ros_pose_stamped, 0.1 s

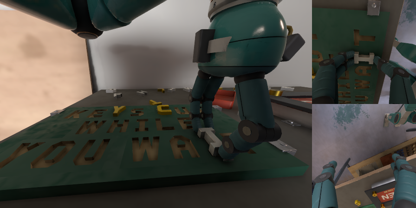R 287 -495 155, 0 -1 -100, 0 100 -1, 126, tips 0 -75 146, 12 74 147, -12 74 147. L 338 -6 35, 0 -1 -100, -91 -41 0, 42, tips 0 30 145, 12 -29 147, -12 -29 146. Base. Camera 184 31 133, 88 32 -34, 34 -94 0
right_pose: {position: {x: 0.2870, y: -0.4947, z: 0.1548}, orientation: {x: 0.000, y: -1.000, z: 0.005, w: 0.002}}
right_gripper: {position: 0.1261}
right_thumb: {thumb_x: 0.0000, thumb_y: -0.0749, thumb_z: 0.1456}
right_index: {index_x: 0.0115, index_y: 0.0737, index_z: 0.1467}
right_middle: {middle_x: -0.0115, middle_y: 0.0737, middle_z: 0.1467}
left_pose: {position: {x: 0.3380, y: -0.0061, z: 0.0355}, orientation: {x: 0.838, y: -0.545, z: 0.004, w: 0.003}}
left_gripper: {position: 0.0418}
left_thumb: {thumb_x: 0.0000, thumb_y: 0.0296, thumb_z: 0.1453}
left_index: {index_x: 0.0115, index_y: -0.0294, index_z: 0.1467}
left_middle: {middle_x: -0.0115, middle_y: -0.0293, middle_z: 0.1463}
base: {forward: 0.0000, left: 0.0000, turn_left: 0.000}

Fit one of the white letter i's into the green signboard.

right_pose: {position: {x: 0.2871, y: -0.4946, z: 0.1545}, orientation: {x: 0.000, y: -1.000, z: 0.005, w: 0.002}}
right_index: {index_x: 0.0115, index_y: 0.0736, index_z: 0.1468}
right_middle: {middle_x: -0.0115, middle_y: 0.0736, middle_z: 0.1468}
left_pose: {position: {x: 0.3386, y: -0.0059, z: 0.0310}, orientation: {x: 0.838, y: -0.545, z: 0.005, w: 0.003}}
left_gripper: {position: 0.0270}
left_thumb: {thumb_x: 0.0000, thumb_y: 0.0159, thumb_z: 0.1415}
left_index: {index_x: 0.0115, index_y: -0.0183, index_z: 0.1445}
left_middle: {middle_x: -0.0115, middle_y: -0.0192, middle_z: 0.1439}
base: {forward: 0.0001, left: -0.0001, turn_left: 0.000}
